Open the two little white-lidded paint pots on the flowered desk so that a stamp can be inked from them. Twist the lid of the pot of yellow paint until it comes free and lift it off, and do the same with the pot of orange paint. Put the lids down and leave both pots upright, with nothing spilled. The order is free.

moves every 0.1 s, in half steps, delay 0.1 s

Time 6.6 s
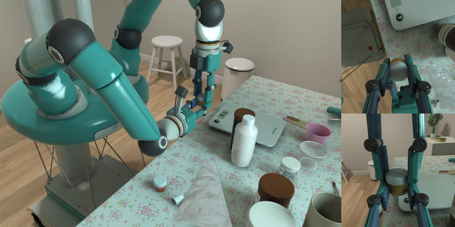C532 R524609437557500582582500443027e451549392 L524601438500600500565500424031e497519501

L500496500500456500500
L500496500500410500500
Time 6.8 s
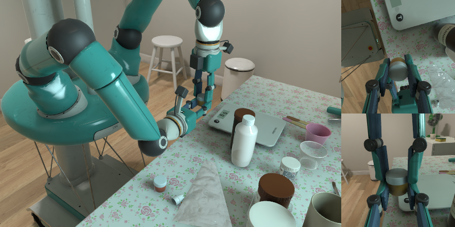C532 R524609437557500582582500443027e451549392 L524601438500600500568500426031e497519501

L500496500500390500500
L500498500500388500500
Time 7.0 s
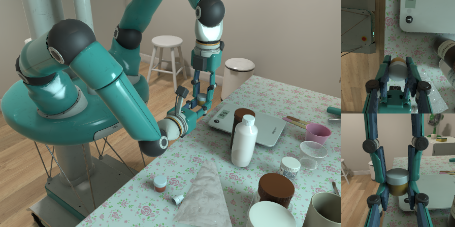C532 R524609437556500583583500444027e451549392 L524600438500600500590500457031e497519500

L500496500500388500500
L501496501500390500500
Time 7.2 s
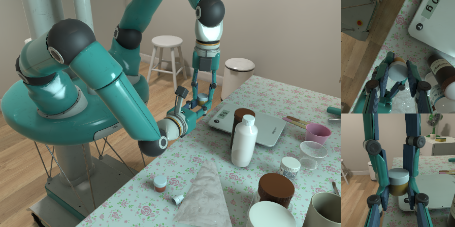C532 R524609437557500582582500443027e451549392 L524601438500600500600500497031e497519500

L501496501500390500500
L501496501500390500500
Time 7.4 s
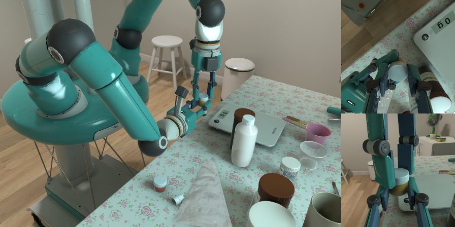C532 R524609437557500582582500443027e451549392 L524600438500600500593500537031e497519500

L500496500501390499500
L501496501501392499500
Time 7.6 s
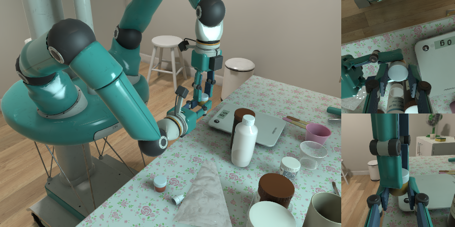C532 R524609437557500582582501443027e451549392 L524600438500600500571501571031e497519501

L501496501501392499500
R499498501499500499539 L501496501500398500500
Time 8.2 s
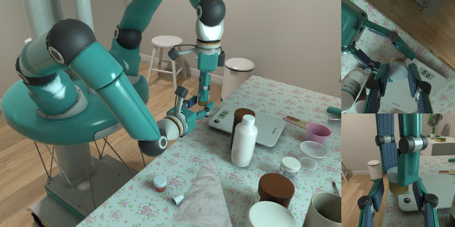C532 R524609437557500582582500443053e451549392 L524600438500600500499500600031e497519500

hold
hold
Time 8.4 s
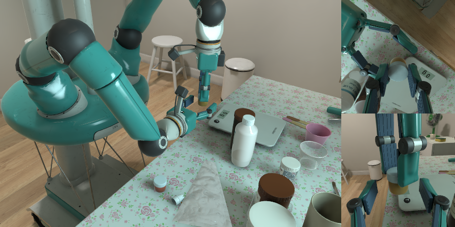C532 R524609437557500582582500443067e451549392 L524600438500600500499500600031e497519500

hold
R485498481500500500504 L491502489500538500500
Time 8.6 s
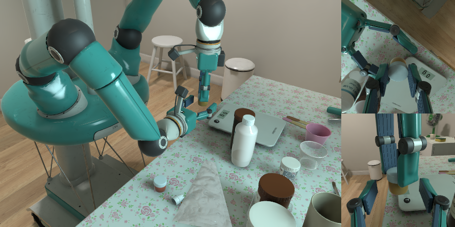C532 R524609437557500582582500443067e451549392 L524600438500600500499500600031e497519500

R468498457 L484512479500576500500
R452496434 L482536478499592499500
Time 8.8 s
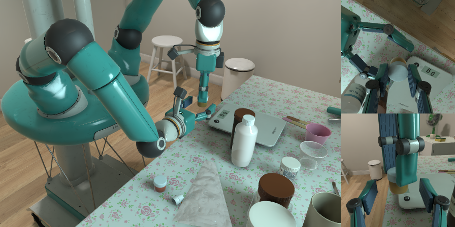C532 R522609434557500582582500443070e450549391 L523601436500600500518500598031e497520500

R443496423 L488560484499592499500
R443498420 L493576490500592500500
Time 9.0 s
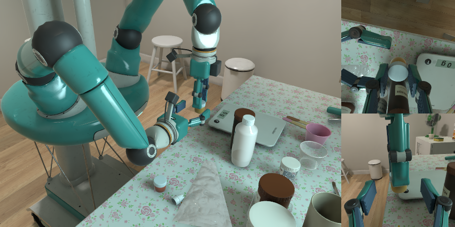C532 R516609426557500582582500443071e445549388 L522606434500600500550500586031e497521497

R444498422 L496580496500592500500
R452498431 L497570497500592500500
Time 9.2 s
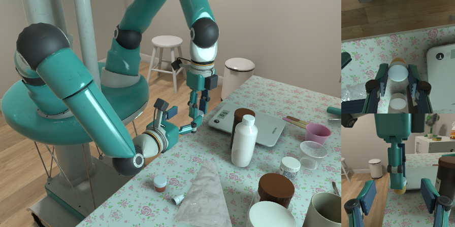C532 R510609417557500582582500443071e440549384 L521615433500600500577500564031e499523494

R461496445 L499554499499592499500
R470496462 L499538501499592499500
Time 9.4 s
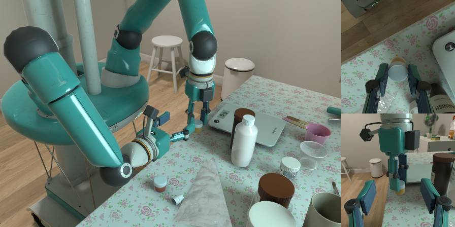C532 R506609410557500582582500443071e435550381 L521622432500600500594500535031e501526491

R479498473 L499526501500586500500
R488498486 L499518501500554500500
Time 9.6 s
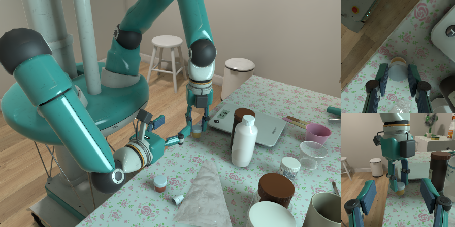C532 R503609406557500582582500443071e432550379 L521626432500600500600500501031e502528490

L500512500500520500500
L499512501
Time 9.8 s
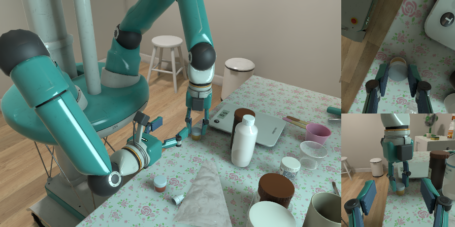C532 R502609405557500582582500443071e431551378 L521628432500600500599500486031e502529489

L499516501
hold
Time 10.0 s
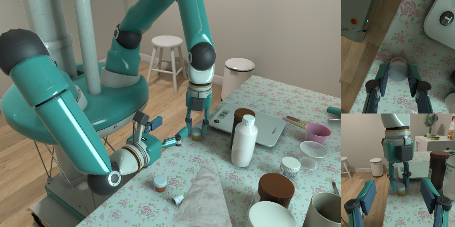C532 R502608405557500582582500443071e431550378 L521628432500600500599500485031e503529489

L499516501
hold
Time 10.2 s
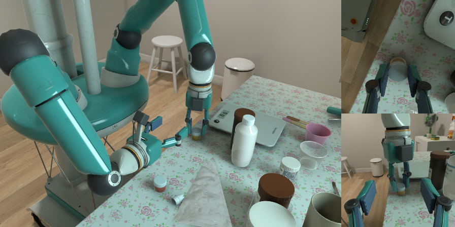C532 R502609405557500582582500443071e432551378 L521628432500600500599500485031e503529489

hold
hold
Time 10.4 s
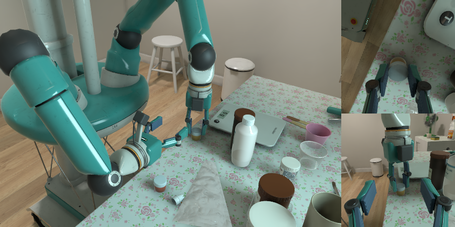C532 R502609405557500582582500443071e432551378 L521628432500600500599500485031e503529489

R501498499
R503498497
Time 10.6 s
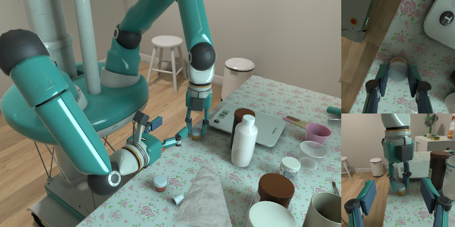C532 R502609405557500582582500443071e432551378 L521628432500600500599500485031e503529489

hold
hold
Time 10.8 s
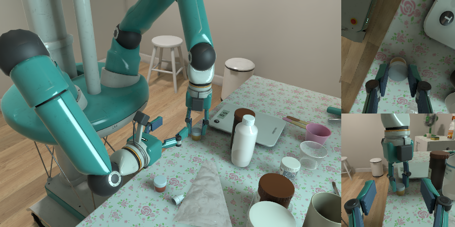C532 R502609405557500582582500443071e432551378 L521628432500600499599500485031e503529489

hold
R500500492480498498490 L499516501500454500500
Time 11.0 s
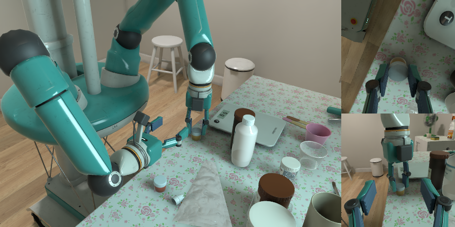C532 R502609405557500582582500443071e432551378 L521628432500600499599500485031e503529489

R496500483459498498500 L499516501500408500500
R495498479450496495500 L499516501501390501500
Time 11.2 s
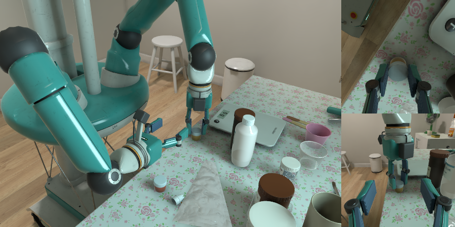C532 R502609404556508582583494444071e431550379 L521628432501600499600499507031e503529489

R495500479452494496500 L500516503501388501500
R495500479450492498500 L500516503500388500500
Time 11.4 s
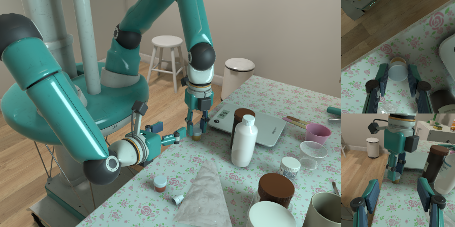C532 R501609402555522581583482448061e429544381 L521628432500600500589500545031e503529489

R495500479450490498500 L500516503500388500500
R495500479452486499500 L500514503501386501500
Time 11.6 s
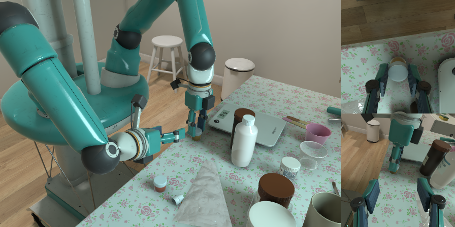C532 R500609400553536577585472455061e427540383 L521628432501600499564500577031e503529489

R493502478453486501500 L500514503501386501500
R493502478453484501500 L500514503501388501500
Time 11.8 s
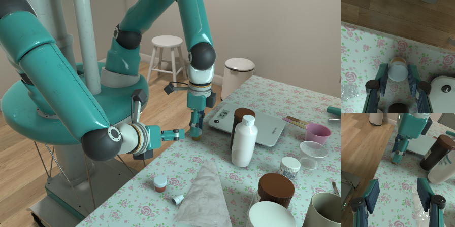C532 R500609397549548572587464465061e426536386 L521628432500600499527501596031e503529489

R493502480453482501500 L499514504503388500500
R495502479455480502500 L499514504503386500500
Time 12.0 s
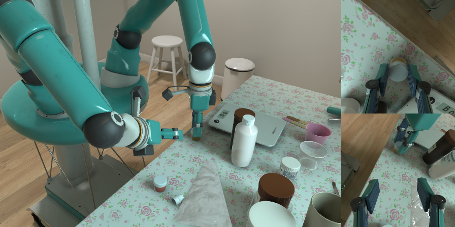C532 R499610395545560566588459477061e425532388 L521628432500600499487501599031e503529489

R493504478456478503500 L499514504501386501500
R493504478456476506500 L499514504501388501500
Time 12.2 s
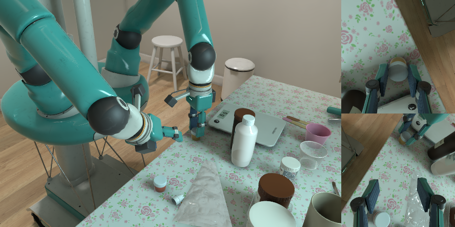C532 R498610393540571558590456491061e425530391 L521628432501600499448501586031e502529489

R493504480458474507500 L499514504501388501500
R493504478459474509500 L499516504501388501500
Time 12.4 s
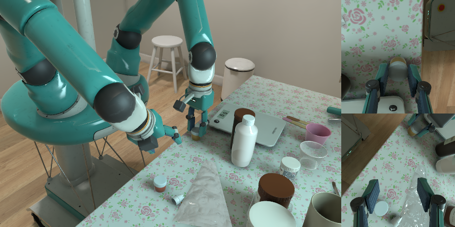C532 R497611390534580549591458506061e425528393 L521628432500600499419501558031e503529489

R493506478459474509500 L499514504501394501500
R495508479461472510500 L497504503503432500500
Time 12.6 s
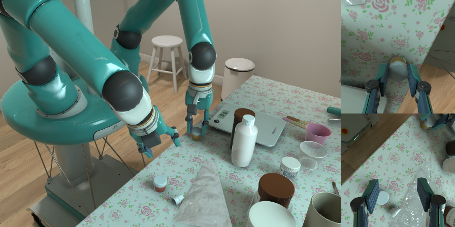C532 R496612388527588539590463522061e426526395 L521628432500600499402500521031e503529489

R493510480462470514500 L497492503503474500500
R492510482464470516500 L497480503
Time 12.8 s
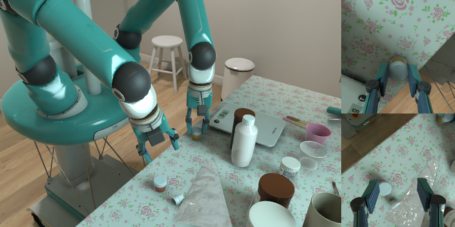C532 R496613385520594529588470536061e427525397 L521628432500600500400500502031e503529489

R492510485464470516500 L499470501
R492512485465470517500 L499464501
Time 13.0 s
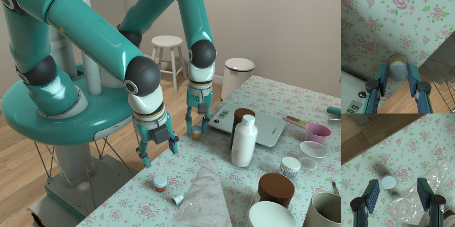C532 R495614383512598518585481549061e429525399 L521626433500600500400500502031e502528490

R494512486470470518500 L500466500
R497508492481482512500 L500478500
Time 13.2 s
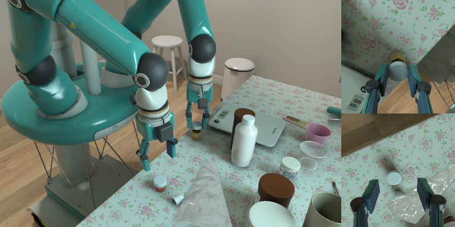C532 R495616382504600506579493560061e432524401 L521622433500600500400500501031e501527491

hold
hold
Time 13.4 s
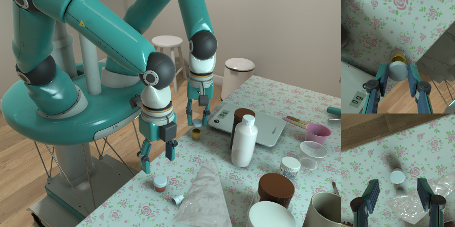C532 R495617381500600500576500565061e434525402 L521620433500600500400500501031e501526491

R497498500500500500500
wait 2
R497498503
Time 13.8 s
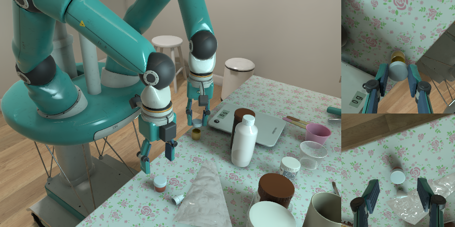C532 R494617381500600500576500565061e434525402 L521620433500600500400500501031e501526491

R496498502
hold
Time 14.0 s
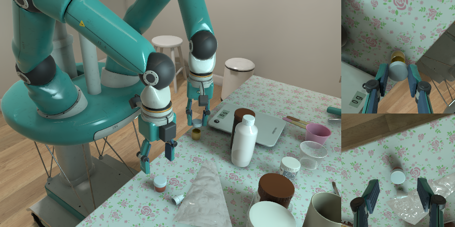C532 R494617381500600500576500565061e434525402 L521620433500600500400500501031e501526491

hold
R499498501
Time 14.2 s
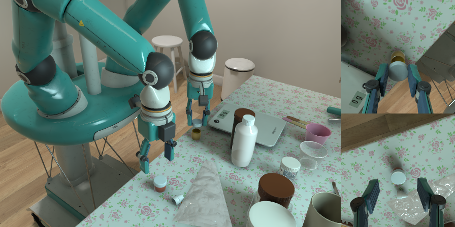C532 R494617381500600500576500565061e434525402 L521620433500600500400500501031e501526491

hold
L500498489
L500498470
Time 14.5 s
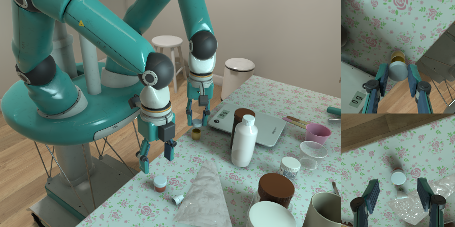C532 R494617381500600500576500565061e434525402 L521620433500600500400500501031e501526491

L501502455
L502512448
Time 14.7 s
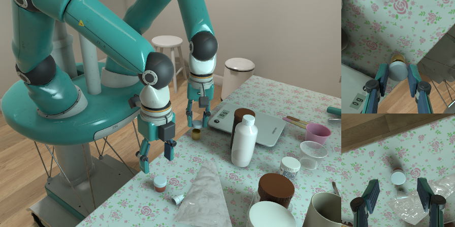C532 R494617381500600500576500565061e434524402 L521620430500600500400500501031e501527489

L502522450
L500534459
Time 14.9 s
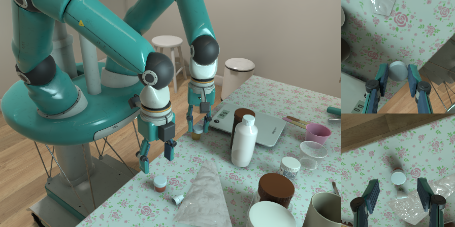C532 R494617381500600500576500565061e434524402 L521622424500600501400500501031e501531484

L500540470
L501540482
